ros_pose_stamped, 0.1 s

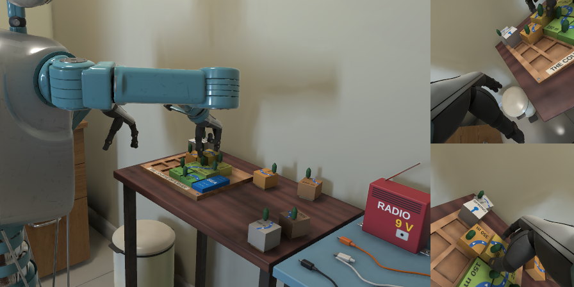R 575 -208 72, 0 0 -100, 99 -12 0, 30, tips 15 16 124, 15 77 125, 7 44 63. L 435 44 58, -17 0 -99, -99 0 17, 96, tips 15 12 123, 21 -106 124, 4 -106 125. Base. Camera -431 -1052 559, 73 60 -33, 64 -76 5
right_pose: {position: {x: 0.5746, y: -0.2078, z: 0.0723}, orientation: {x: -0.748, y: -0.664, z: -0.001, w: 0.001}}
right_gripper: {position: 0.0298}
right_thumb: {thumb_x: 0.0152, thumb_y: 0.0160, thumb_z: 0.1241}
right_index: {index_x: 0.0155, index_y: 0.0774, index_z: 0.1255}
right_middle: {middle_x: 0.0066, middle_y: 0.0442, middle_z: 0.0633}
left_pose: {position: {x: 0.4354, y: 0.0436, z: 0.0581}, orientation: {x: 0.705, y: -0.704, z: -0.061, w: 0.061}}
left_gripper: {position: 0.0960}
left_thumb: {thumb_x: 0.0152, thumb_y: 0.0120, thumb_z: 0.1231}
left_index: {index_x: 0.0212, index_y: -0.1056, index_z: 0.1242}
left_middle: {middle_x: 0.0041, middle_y: -0.1062, middle_z: 0.1253}
base: {forward: 0.0000, left: 0.0000, turn_left: 0.000}

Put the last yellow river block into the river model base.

right_pose: {position: {x: 0.5746, y: -0.2078, z: 0.0673}, orientation: {x: -0.748, y: -0.664, z: -0.001, w: 0.001}}
right_gripper: {position: 0.0145}
right_thumb: {thumb_x: 0.0161, thumb_y: 0.0322, thumb_z: 0.1213}
right_index: {index_x: 0.0170, index_y: 0.0606, index_z: 0.1225}
right_middle: {middle_x: 0.0066, middle_y: 0.0443, middle_z: 0.0632}
base: {forward: 0.0001, left: 0.0000, turn_left: 0.000}
